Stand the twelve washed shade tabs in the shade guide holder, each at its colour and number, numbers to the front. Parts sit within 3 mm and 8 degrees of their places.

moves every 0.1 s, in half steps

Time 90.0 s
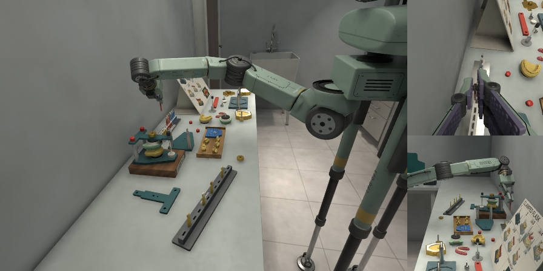C529 R443581492506567574600500491006e530547461

R505554520502530500500
R503570512502516500500
R502572506500508500500
R502566500
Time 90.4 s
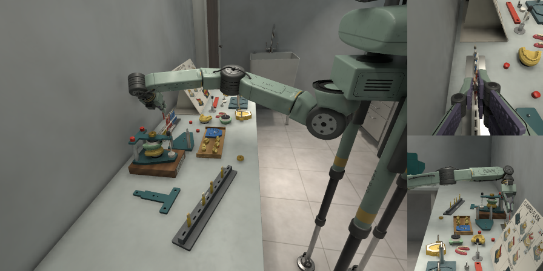C529 R444595494514567573598501480006e525555458

R502548500
R500530500
hold
R500504500
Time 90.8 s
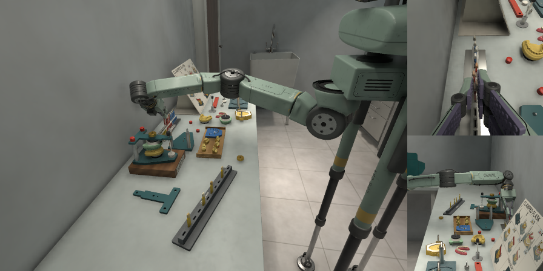C529 R444601494514567573598501480006e525559459

R500500500
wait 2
R500504500
R500510498
R500512498
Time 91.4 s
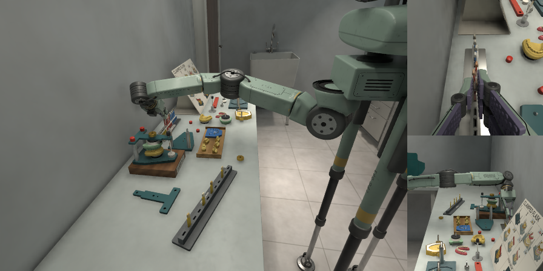C529 R444602494514567573598501480006e525559459

R500512500
R500512500
R500512500
R500510500
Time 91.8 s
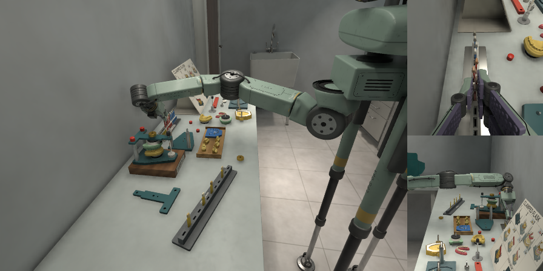C529 R444605494514567573598501480006e525560460

R502510500
R500512500
R500512500
R500512500
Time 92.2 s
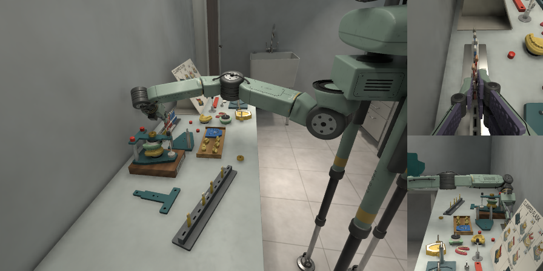C529 R444607494514567573598501480006e525561460

R500510500
R500506500
hold
hold
R500500500500500500514
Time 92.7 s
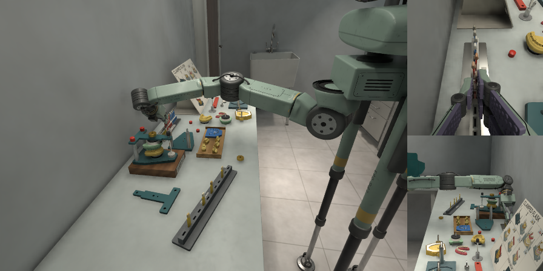C529 R444608494514567573598501480006e525562460

hold
hold
hold
hold
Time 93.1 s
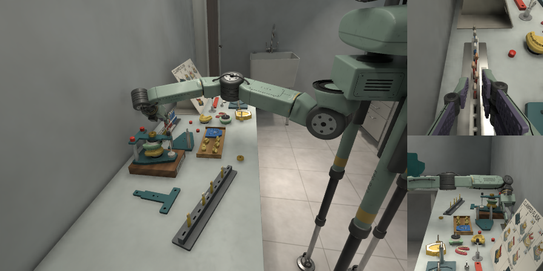C529 R444608494514567573598501480021e525562460

hold
R500498500
R500488500
R500472500
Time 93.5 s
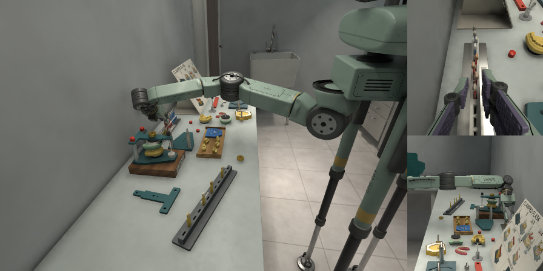C529 R444608494514567573598501480021e525562460

R500446498500498500500
R500422494500496500500
R497402484500488500500
R496392472500476500500
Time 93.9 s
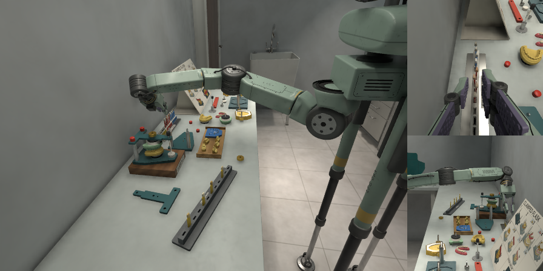C529 R444592492511567573599501484021e527554459

R497400454500462500500
R498418438500450500500
R499446420500438500500
R505472408500428498500
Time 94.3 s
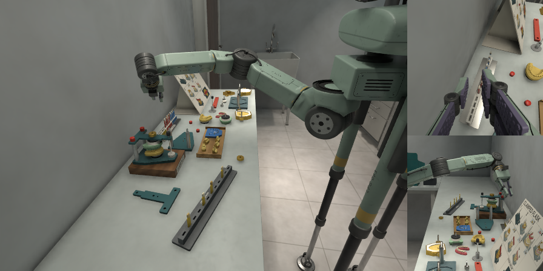C529 R443575482489567574599501514021e538541465

R512492401500422498500e568504562
R518498395498420500500e566528566
R526502391498418500500e568532562
R535500390500418500500
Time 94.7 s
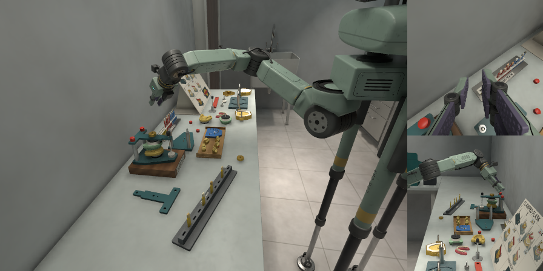C529 R447573457447567553570500571021e552543478

R543502388498418500500
R551504387498418498500
R559502383498416498500
R567502380498416500500e554548535
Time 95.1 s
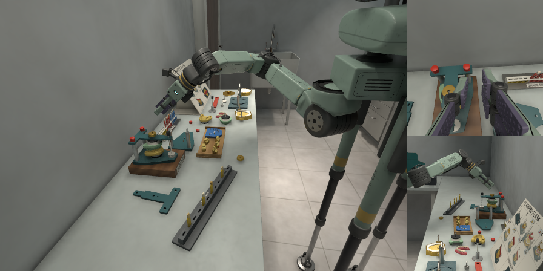C529 R458573433427567514519499598021e565550487

R573506380498416500500e546548529
R579516380498418500500e531556522
R590534375498416498500e515574519
R596554375498418498500
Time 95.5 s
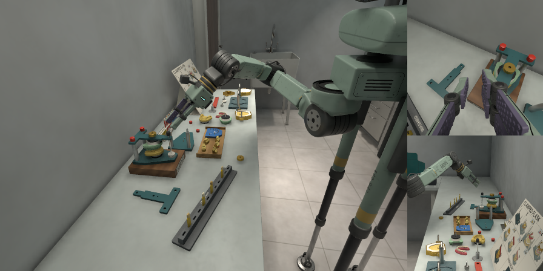C529 R475577408432567471460499591021e572561492

R595574381498422498500
R593588387498428498500
R580582409496442498500
R567572426496454498500
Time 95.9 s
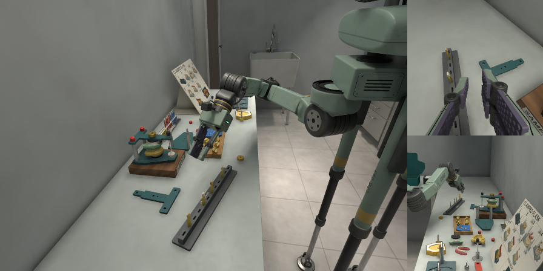C529 R493591387452567444423499564021e570579493

R547552449498466500500
R530532468500480500500
R515514485500492498500
hold
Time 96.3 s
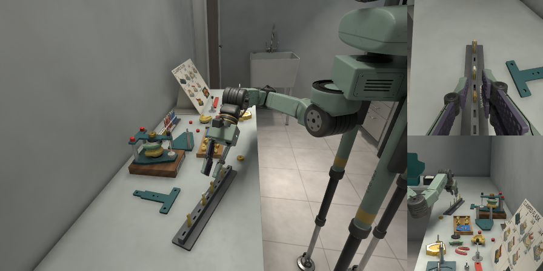C529 R502601377465567434412500547021e568586492

hold
hold
hold
R498514500
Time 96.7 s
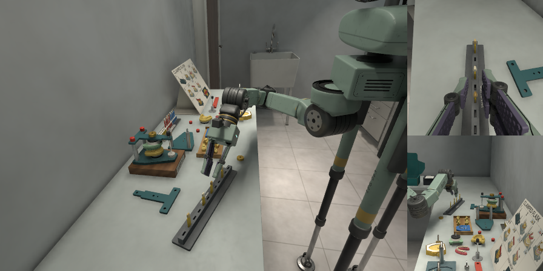C529 R502601377465567434412500547021e567586491

R500526502
R500534502
R500534500
R500530500
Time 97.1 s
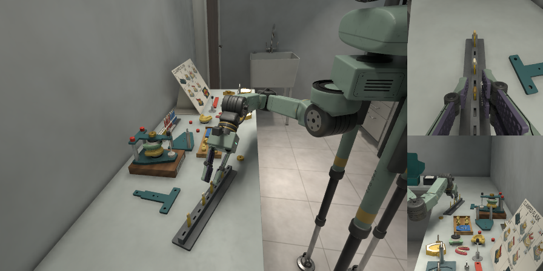C529 R502608377466567434412500547021e569590491

R500520500500498500480
R500510500
R500504500500500500500
hold
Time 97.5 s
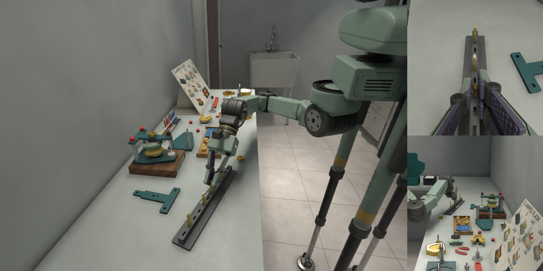C529 R502610377466567434411500546007e570592491

hold
hold
hold
hold
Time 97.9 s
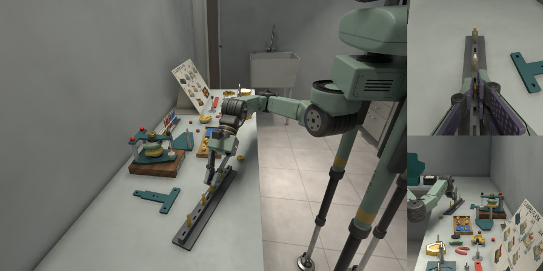C529 R502610377466567434411500546006e570592491

R500498500
R500488500
R500476500
R500454500
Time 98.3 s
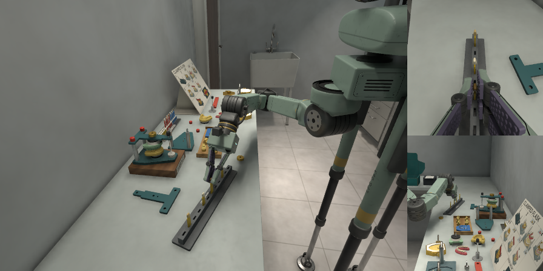C529 R502607377466567434411500546006e569590491

R500432500
R498406502
R494390504500504500500
R481382517500512500500
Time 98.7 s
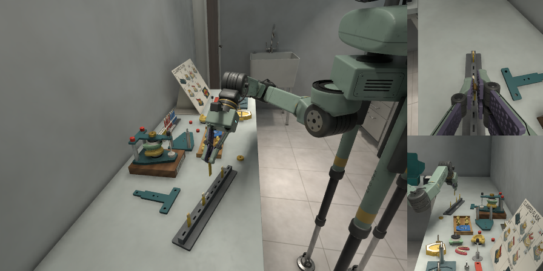C529 R501586378464567435412500548006e565579491

R464388532500520500500
R441406553498532500500
R422432569498544500500
R404458591500558502500
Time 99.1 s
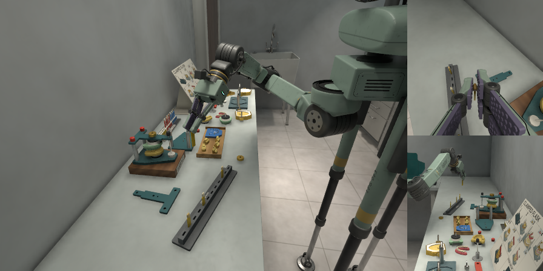C529 R487568390449567446428501569006e566564491

R394478604500570502500e526438498
R391492614500576502500e519436491
R397498616502578502500e507430482
R405500617502582500500
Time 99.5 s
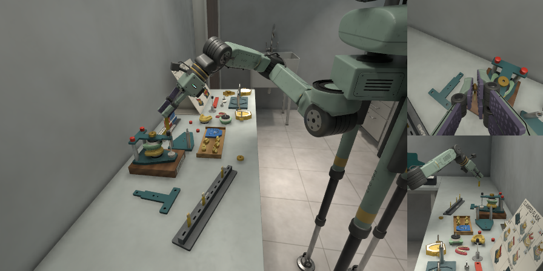C529 R465566414429567481475501597006e570550489

R413500615502582502500e468450470
R419500615502584502500e440484470
R431504610500582502500e426502468
R442502607502580500500e426496462
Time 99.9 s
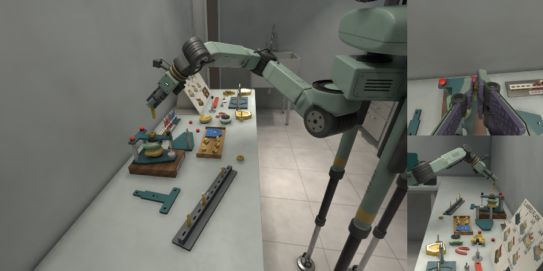C529 R449566438430567524534501594006e559545483

R450502607502582500500e421502455
R460502604502582500500e427496452
R468504602502582500500
R480502599504580500500
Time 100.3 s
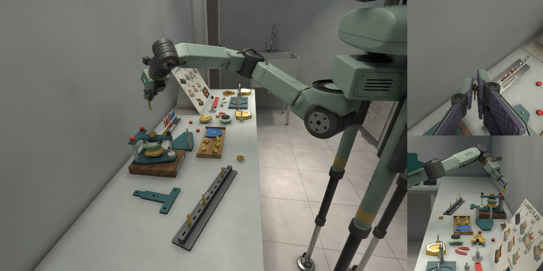C529 R440566460456568559580501560006e544543472

R488504595504580500500
R496506596502580500500e438496434
R505512586502574500500
R511526577502564500500
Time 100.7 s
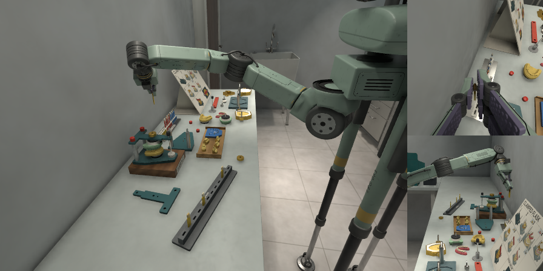C529 R440567479494568573600500508006e531543459

R513548559502550500500
R513570547502540500500
R510584531502528500500
R507594516502516500500
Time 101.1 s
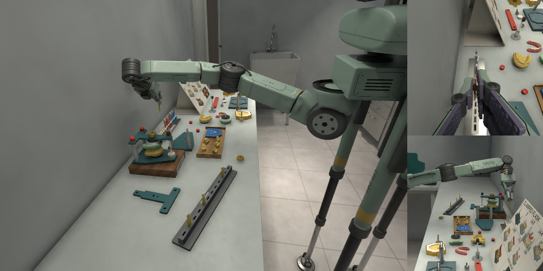C529 R443582488514567573598500481006e524551454

R504596506
R500582502
R500566502e500518508
R500544500e498506502
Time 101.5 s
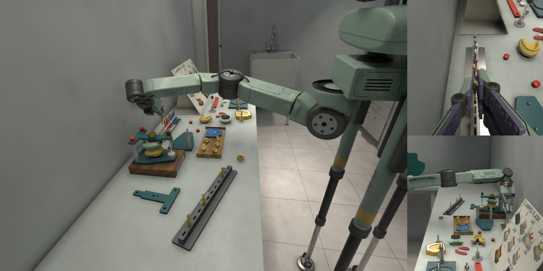C529 R443599488515566573598500480006e523559457

R500524500
R500512498498500500500
hold
hold
hold
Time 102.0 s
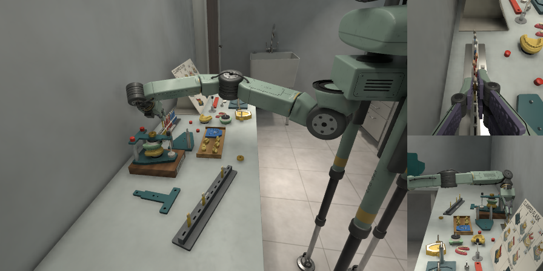C529 R443601488515567573598500480006e523560457

hold
R500504500
R502508500
R502512500
R500512500
